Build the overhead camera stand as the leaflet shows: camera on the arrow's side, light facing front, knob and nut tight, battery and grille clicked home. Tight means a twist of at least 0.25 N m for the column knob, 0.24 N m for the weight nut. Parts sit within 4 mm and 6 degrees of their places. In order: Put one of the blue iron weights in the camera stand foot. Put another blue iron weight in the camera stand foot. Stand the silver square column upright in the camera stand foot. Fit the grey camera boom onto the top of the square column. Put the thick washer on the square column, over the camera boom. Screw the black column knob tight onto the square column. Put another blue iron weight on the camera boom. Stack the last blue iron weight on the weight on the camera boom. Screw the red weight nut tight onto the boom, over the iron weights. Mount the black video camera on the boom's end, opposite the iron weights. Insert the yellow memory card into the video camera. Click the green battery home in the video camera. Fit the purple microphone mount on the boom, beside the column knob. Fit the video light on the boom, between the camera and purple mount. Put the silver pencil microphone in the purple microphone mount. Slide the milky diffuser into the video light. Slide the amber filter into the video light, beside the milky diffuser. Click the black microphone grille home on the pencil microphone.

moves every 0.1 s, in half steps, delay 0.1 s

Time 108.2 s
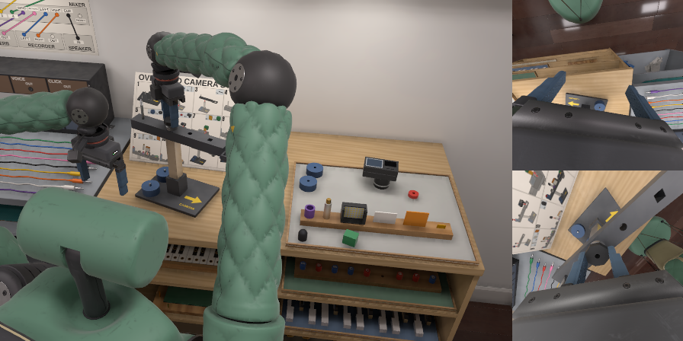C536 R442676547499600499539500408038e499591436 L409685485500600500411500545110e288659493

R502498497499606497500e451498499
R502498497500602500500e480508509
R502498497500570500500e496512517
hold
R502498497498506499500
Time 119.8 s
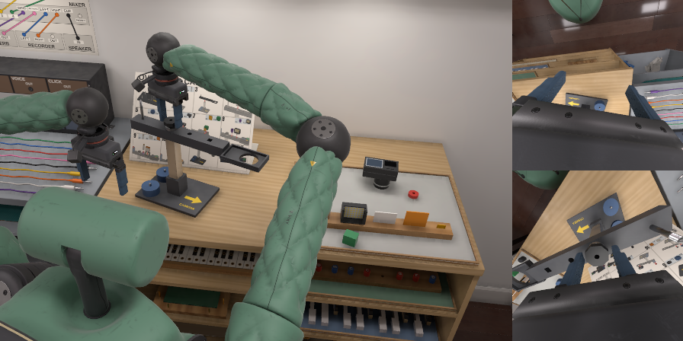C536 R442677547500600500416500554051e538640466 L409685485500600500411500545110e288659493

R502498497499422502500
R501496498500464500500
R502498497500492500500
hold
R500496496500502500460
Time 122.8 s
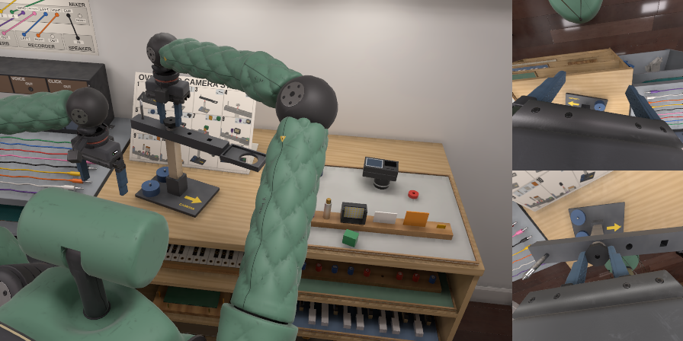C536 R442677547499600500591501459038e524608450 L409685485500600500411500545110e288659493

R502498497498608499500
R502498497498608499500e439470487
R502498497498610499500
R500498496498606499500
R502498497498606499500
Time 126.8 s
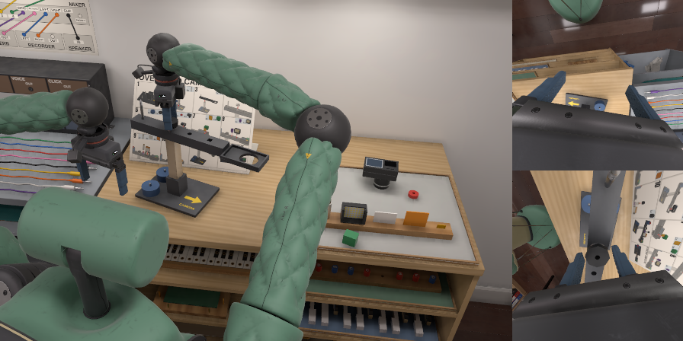C536 R442677546500600500498500600051e536632462 L409685485500600500411500545110e288659493

R499496497500392500500
R502498497500388500500e496542524
R499498497500390500500
R500496496500392500500
R500498496500392500500
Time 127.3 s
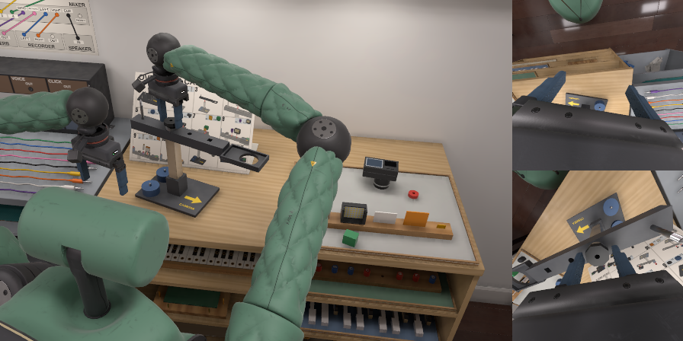C536 R442677547500600500416500554051e538641466 L409685485500600500411500545110e288659493

R502498497500410500500
R501498498500452500500
hold
R500496496500498500500
R500496496
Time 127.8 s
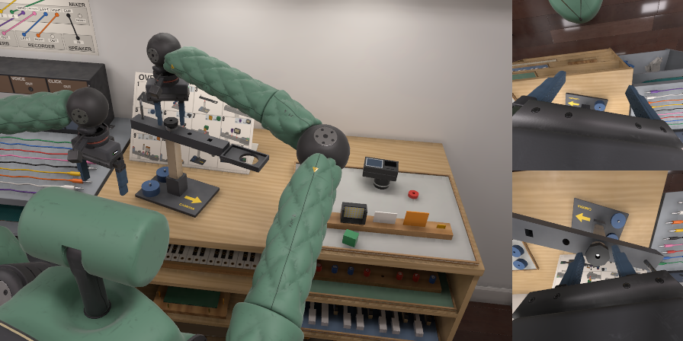C536 R442677547500600500400500497051e539647469 L409685485500600500411500545110e288659493

hold
R501496498500500500460
R502496497500500500460
R500498496500500500460
R500498496500500500490
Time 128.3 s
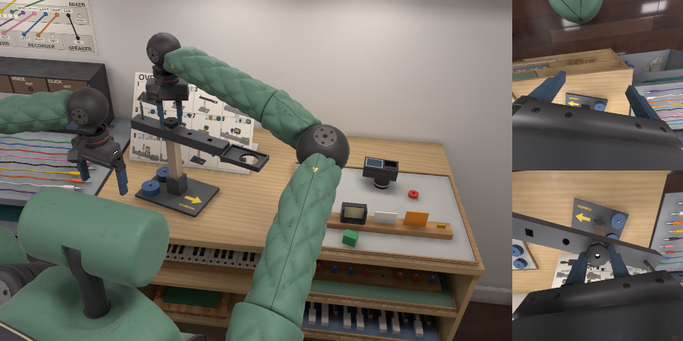C536 R442677547500600499400500496038e538647469 L409685485500600500411500545110e288659493

R500498496500520500490e489496502
R500498496500562500490
R500498496500596500500
R502498497500608500500
R502498497500610500500e485472493
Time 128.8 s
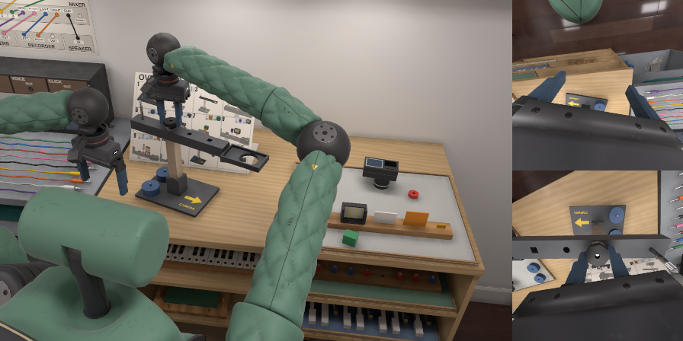C536 R442677546500600500406500533038e538643467 L409685485500600500411500545110e288659493

R501498498500610500500
R499498497501608498500
R502498497501608498500
R502498497501608498500e480468490
R502498497501610498500
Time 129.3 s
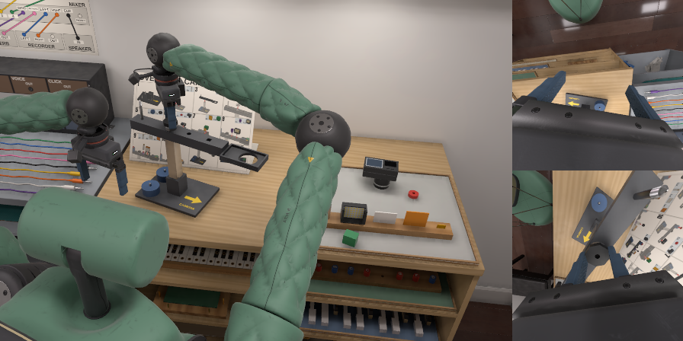C536 R441677546499600500475500597038e537634464 L409685485500600500411500545110e288659493

R502498497499610497500
R502498497499608497500e473466490
R502498497499608497500
R502498497499610497500
R502498497498610499500e464466489
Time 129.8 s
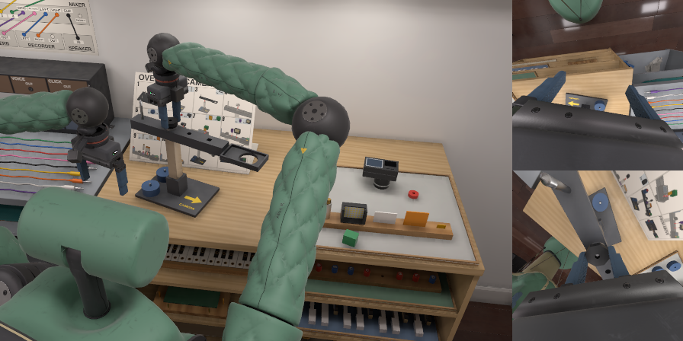C536 R442677546499600500566501575038e534624458 L409685485500600500411500545110e288659493

R502498497498608499500
R502498497499608497500
R500498496499608497500
R502498497498610499500e454464487
R502498497498608499500
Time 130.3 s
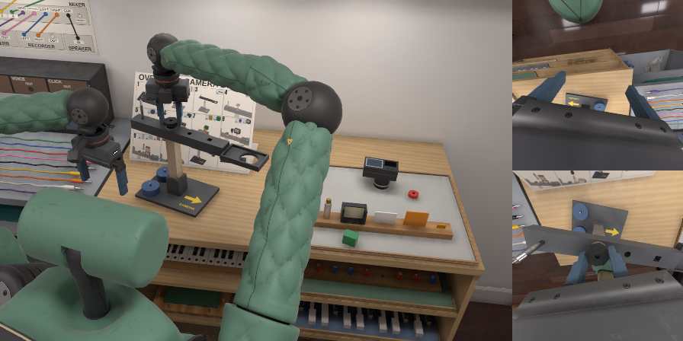C536 R442677546499600500599501485038e527612452 L409685485500600500411500545110e288659493

R502498497498610499500
R500498496499610497500
R502498497498610499500
R502498497498608499500e436470485
R502498497498610499500
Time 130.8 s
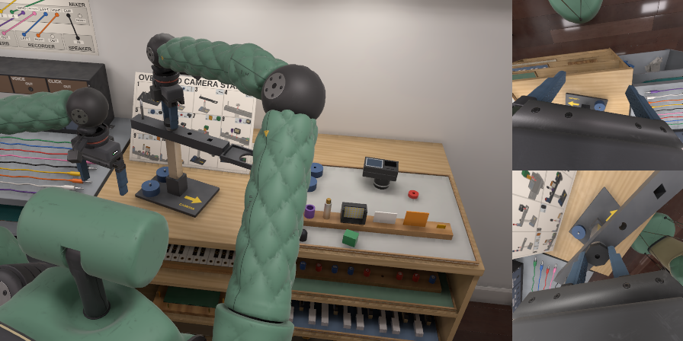C536 R442677546499600500544501410038e517601445 L409685485500600500411500545110e288659493

R500498496498610499500
R502498497498608499500
R502498497498608499500
R502498497498590499500
R502498497498550499500
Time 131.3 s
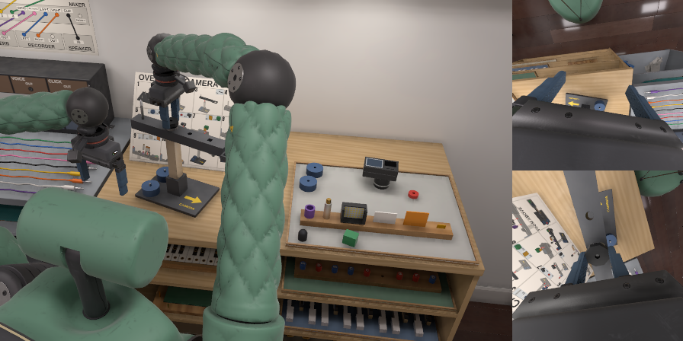C536 R442677547499600500450500413038e502592437 L409685485500600500411500545110e288659493

hold
hold
R503496495498500499500
R502498494498500499513
hold
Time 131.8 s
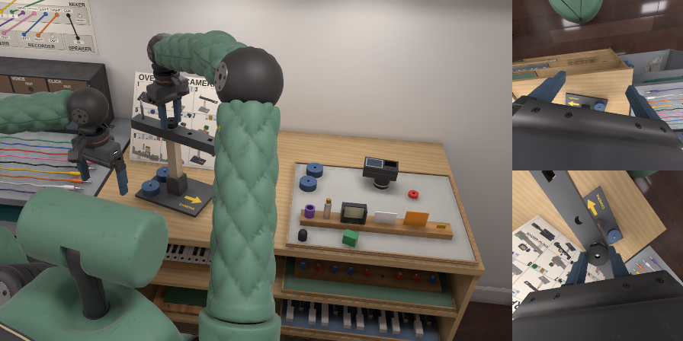C536 R442677547499600500432500427038e498590436 L409685485500600500411500545110e288658493

hold
hold
R501496498498492499500
R501496498500456500500
R499496497500416500500
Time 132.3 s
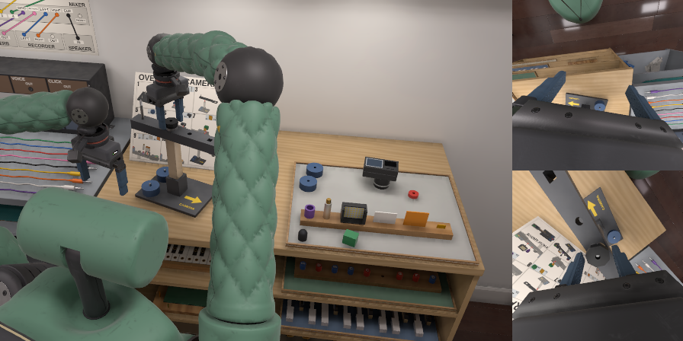C536 R442677546500600499433499425051e498590436 L409685484500600500411500545110e288658493

R502498497500398500500e551540540
R502498497500390500500
R500496496502390501500
R500496496502390501500
R500496496500390500500e541552543
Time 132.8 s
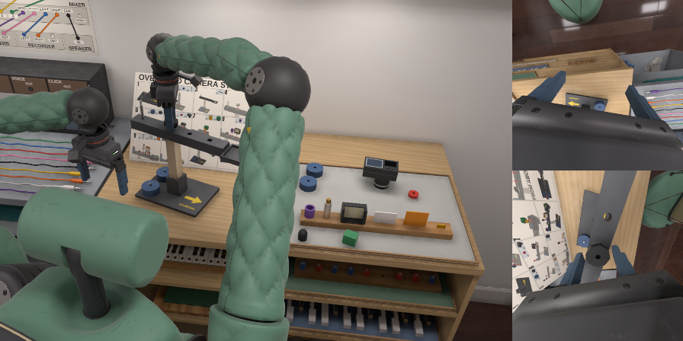C536 R442677546500600500523500403051e515600444 L409685485500600500411500545110e288659493

R501498498500390500500
R499498497499392502500
R502498497499390502500e532556539
R502498497502392501500
R499498497502392501500
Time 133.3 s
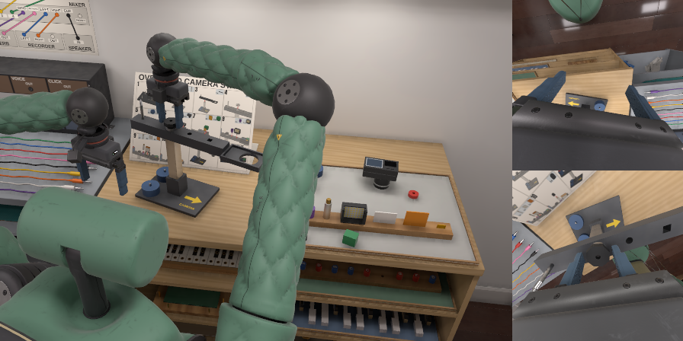C536 R442677547500600499590500457051e524609450 L409685485500600500411500545110e288659493

R500496496500390500500
R501496498500390500500e516554534
R501498498500390500500
R500498496500392500500
R500498496499390502500
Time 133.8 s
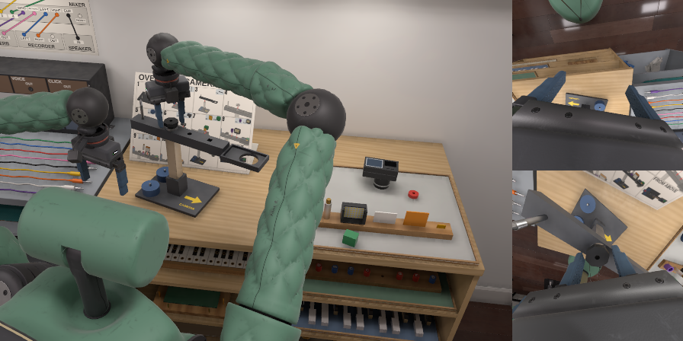C536 R442677547500600500580500559051e533623458 L409685485500600500411500545110e288659493

R500498496499392502500e508550529
R500498496500392500500
R500496496502390501500
R501496498500390500500
R501498498499390502500e498546525
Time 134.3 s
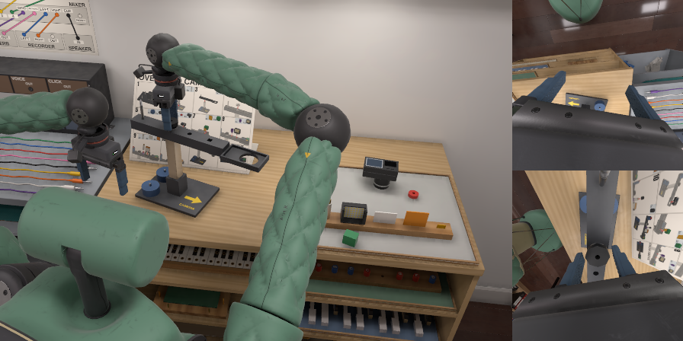C536 R442677546500600500506500600051e536631462 L409685485500600500411500545110e288659493

R499498497499392502500
R500496496500392500500
R500498496500390500500
R502498497502392501500
R502498497502390501500e494536520
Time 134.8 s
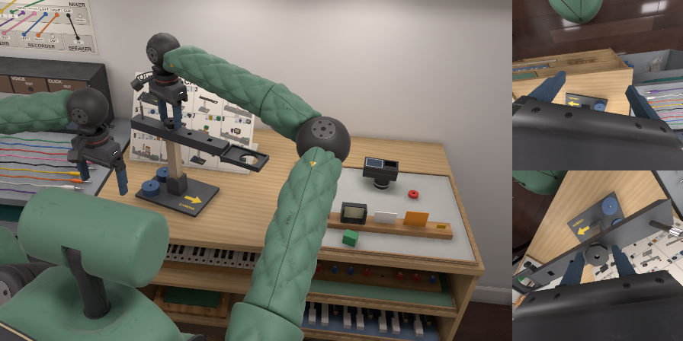C536 R442677546500600499420501560051e538641467 L409685485500600500411500545110e288659493

R502496497500396500500
R499496497500434500500
R499498497
R500496496500496500500
hold
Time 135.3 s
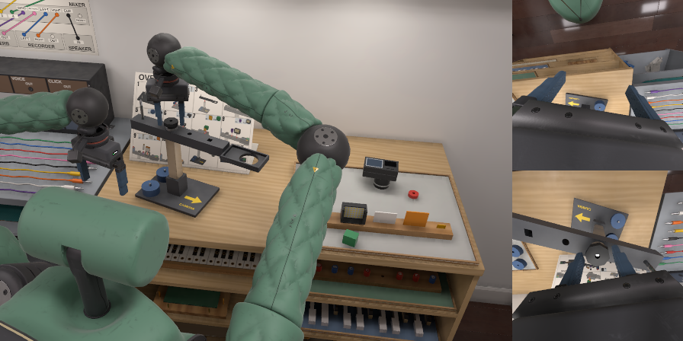C536 R442677547500600500400500496051e539647469 L409685485500600500411500545110e288659493

hold
R501496498500500500495
hold
hold
R500498496500502500495
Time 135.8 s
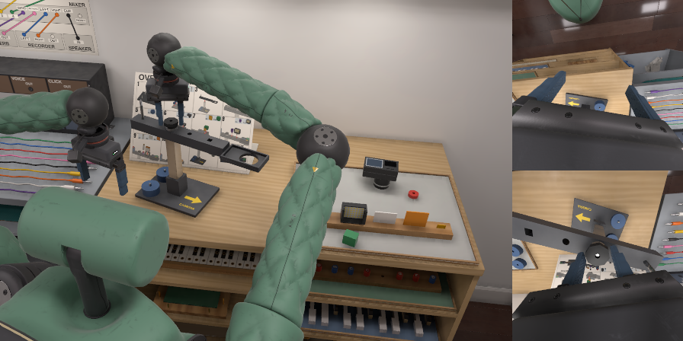C536 R442677547500600499400500496046e539647469 L409685485500600500411500545110e288659493

hold
R500498496500500500495
hold
R502496497500500500495
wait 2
R500496496501506498500
R500496496501542498500
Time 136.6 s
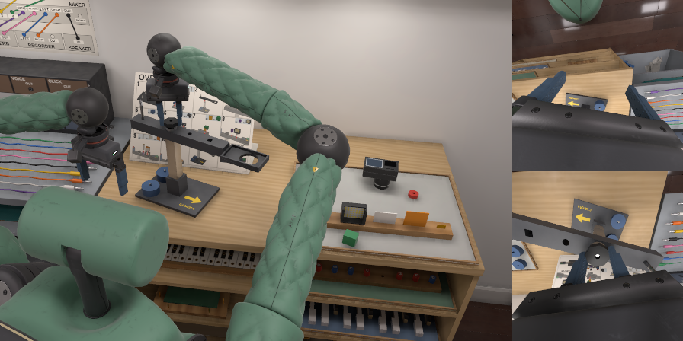C536 R442677546500600499400500496038e539647469 L409685485500600500411500545110e288659493

R501496498500580500500
R501496498500600500500e487476494
R502496497501604498500
R500496496501608498500
R502496497501604498500
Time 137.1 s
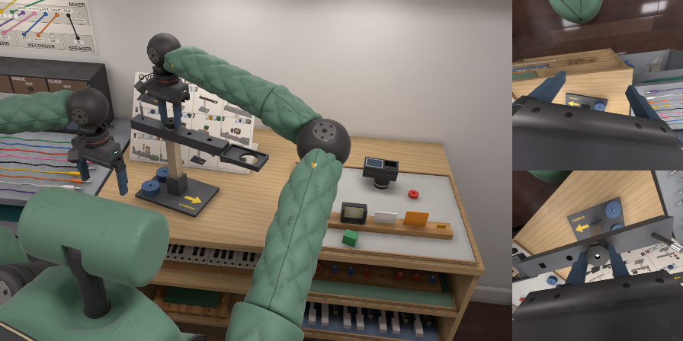C536 R442677546499600499419500559038e538641467 L409685485500600500411500545110e288659493

R502496497501606498500e481472493
R502496497499606497500
R502496497498604499500
R502496497500604500500e479468491
R502496497500606500500
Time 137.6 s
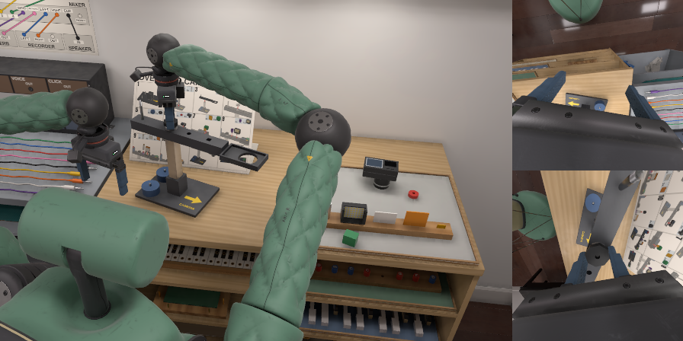C536 R442677547500600499500501600038e537633463 L409685485500600500411500545110e288659493

R502496497499608497500
R502496497499606497500
R501496498499608497500e469466489
R502496497501606498500
R502496497501602498500
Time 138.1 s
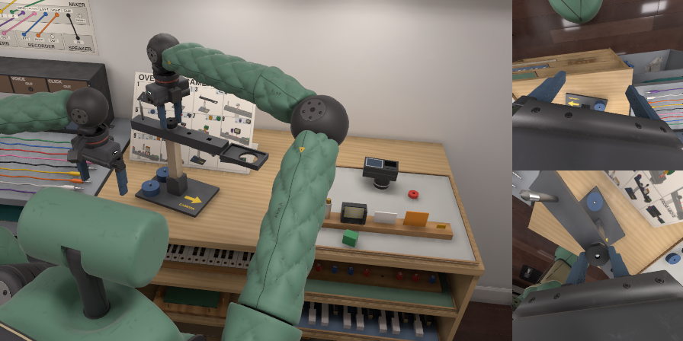C536 R442677547499600499587501550038e532620457 L409685485500600500411500545110e288658493

R502496497501586498500e468474491
R501496498501570498500
R501496498501558498500
R502496497501556498500
R502496497501558498500
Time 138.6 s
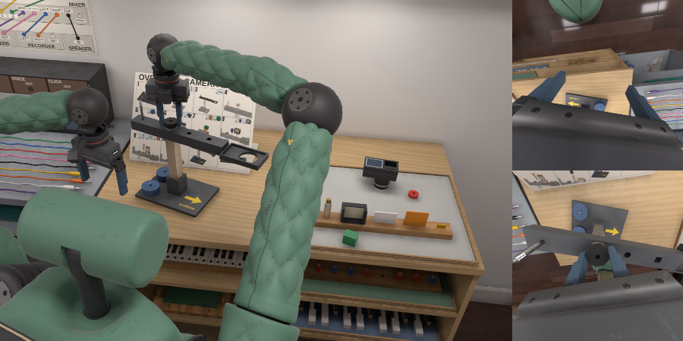C536 R441677546499600499599501490038e528614453 L409685485500600500411500545110e288659493

R502496497499558497500e467482495
R502496497499556497500
R502496497499558497500
R504496498501556498500
R504496498500558500500
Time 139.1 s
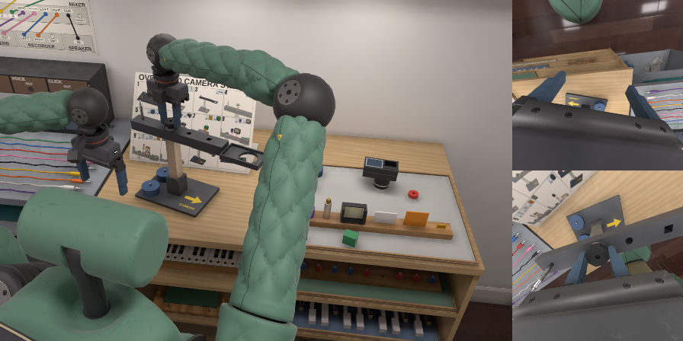C536 R441677546499600500582500443038e523608450 L409685485500600500411500545110e288659493

R504496498498558499500
R502496497499556497500
R502496497501536498500
hold
R504496498500504500500
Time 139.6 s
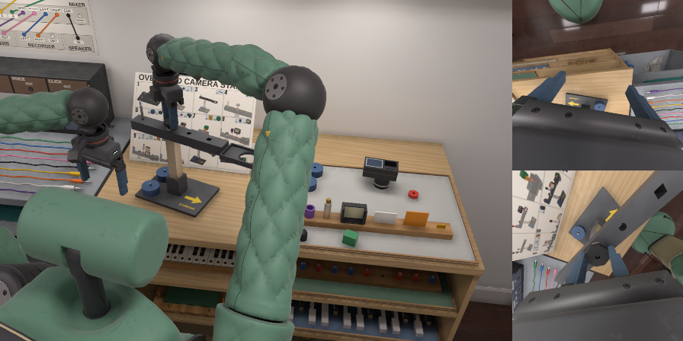C536 R441677546500600500549500413038e519603446 L409685485500600500411500545110e288658493

hold
R504496498500502500536
hold
R502496497
hold
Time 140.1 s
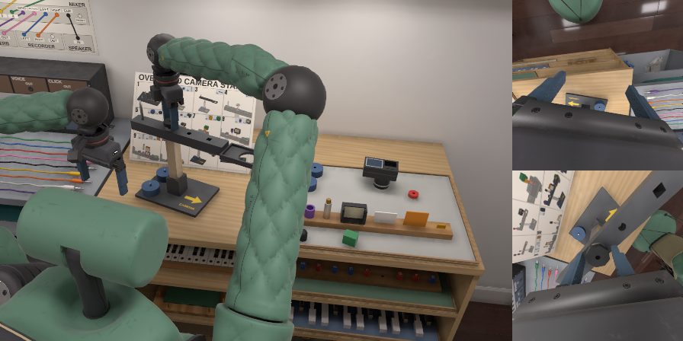C536 R442677547500600500548500412059e519603446 L409685485500600500411500545110e288658493

hold
hold
R499494497
R502478497e484502506
R502456497
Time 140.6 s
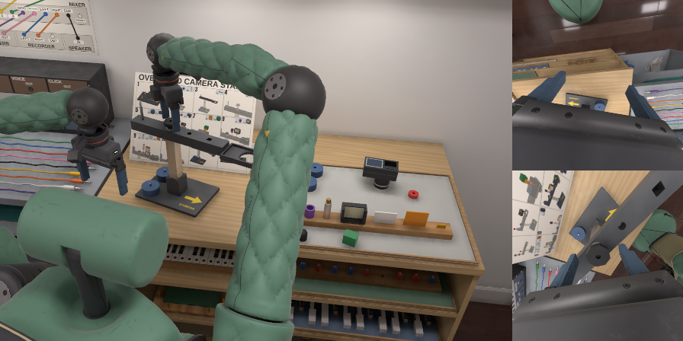C536 R442676547500600499548500412074e518602446 L409685485500600500411500545110e288659493

R507426497
R514408497500502500500
R533398500
R551406502
R578426505
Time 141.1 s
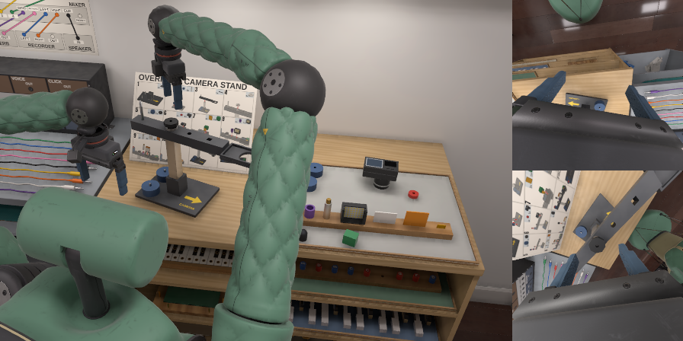C536 R448654547500600500547500412074e519598441 L409685484500600500411500545110e288658493

R595458504
R608488506500502500500
R608512506e549516498
R605530506
R599540505501502498500
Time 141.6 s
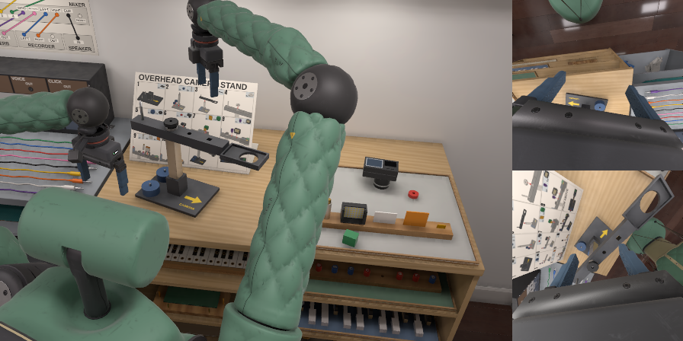C536 R472652549499600500546500411074e530598437 L409685485500600500411500545110e288659493

R597550505
R596554507500502500500
R594560506
R590564504500502500500
R586566503
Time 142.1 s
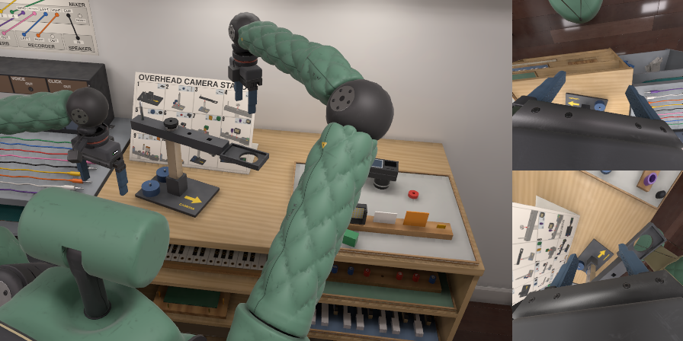C536 R496666552499600499545500411074e547604435 L409685485500600500411500545110e288659493

R584566502e540536509
R583572504501502498500
R581572504
R581576504
R579578503500502500500
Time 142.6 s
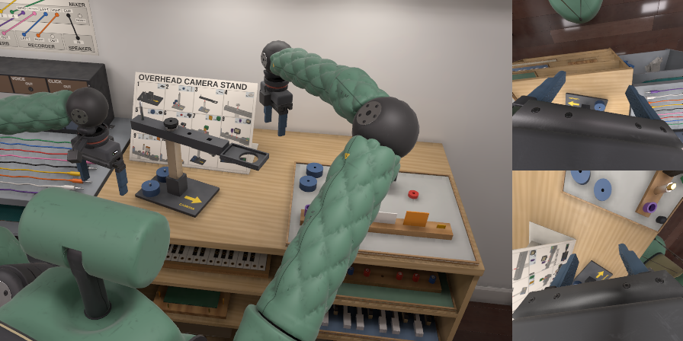C536 R518685553500600500544500410074e559612434 L409685484500600500411500545110e288659493

R574580503
R572584503
R565584502
R564588501e546574520
R556588503502502501500e544578521
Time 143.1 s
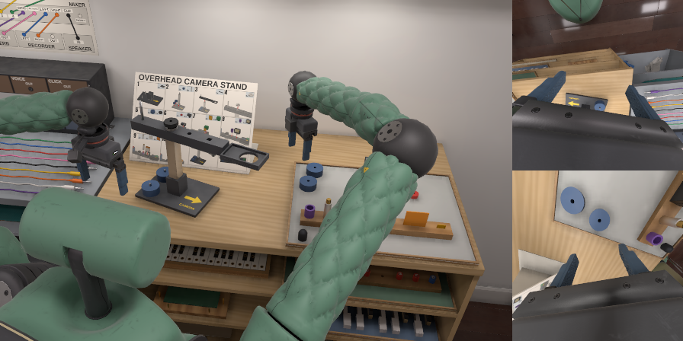C536 R536708555500600499543499410074e570623435 L409685485500600500411500545110e288659493

R549588501e531568522
R529568500e512548522
R514544497501500498500e506536520
R504522498
hold
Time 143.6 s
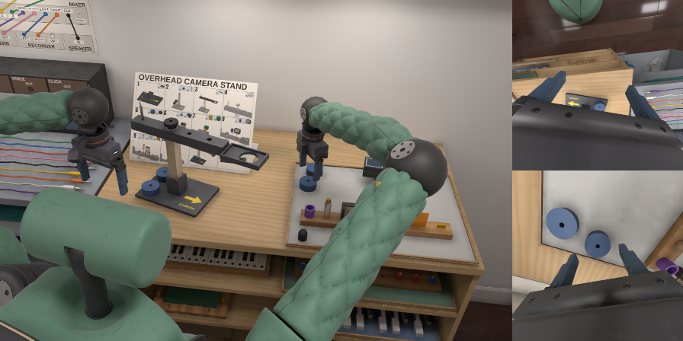C536 R545726556500600500542500409074e578636437 L409685485500600500411500545110e287660493

hold
hold
R500514496
R498532496
R498544496
R499542497
